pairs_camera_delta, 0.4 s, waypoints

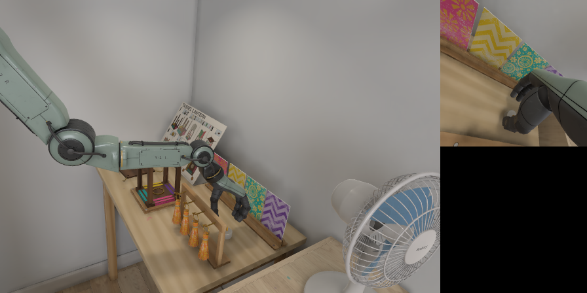R 20 234 984, -12 95 29, 93 1 37, 52, tips 19 21 148, 27 92 150, 5 92 150, -16 92 145. Base. Camera 660, 10 -92 -39

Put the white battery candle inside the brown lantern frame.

position x=+8 y=+14 z=-28 rotation rx=-1.7 ry=+14.3 rz=+6.1 grip=+1 thumb thumb_x=+0 thumb_y=+0 thumb_z=+0 index index_x=+0 index_y=+0 index_z=+0 middle middle_x=+0 middle_y=+0 middle_z=+0 ring ring_x=+0 ring_y=+0 ring_z=+0
